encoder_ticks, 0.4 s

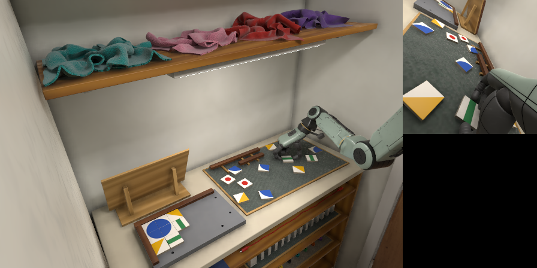R joints 18 22 74 36 -88 -77, 625 -49 12, 0 0 -100, 49 87 0, 34, tips 20 19 134, 21 93 135, 8 52 90, -14 49 80. Torso joints 712. Camera -152 783 769, 79 -38 -48, -46 -89 -6
2255,2294,2894,2459,1047,1168,34,20,19,134,21,93,135,8,52,90,-14,49,80,712

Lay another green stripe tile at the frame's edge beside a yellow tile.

2257,2293,2876,2460,1062,1155,19,22,27,130,23,85,130,8,52,90,-14,49,79,711
